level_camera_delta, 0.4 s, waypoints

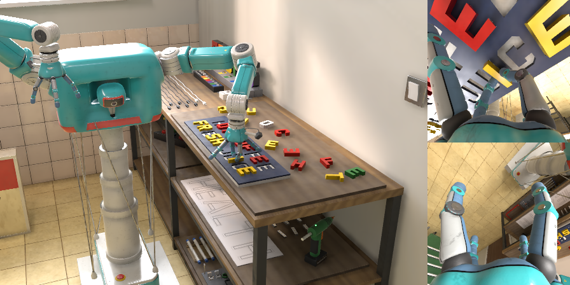R -538 521 1590, 0 100 0, 94 0 34, 126, tips 0 -73 123, 72 0 123, 0 72 123, -72 0 123. L 70 797 1686, -2 100 2, 34 2 -94, 8, tips 0 11 123, 99 0 106, 0 -10 124, -100 0 105. Base. Camera 844, -1 40 92, 100 2 0

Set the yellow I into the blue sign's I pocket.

L500505500500500500492t500495497i501500499m500508496r500500500 B500500500
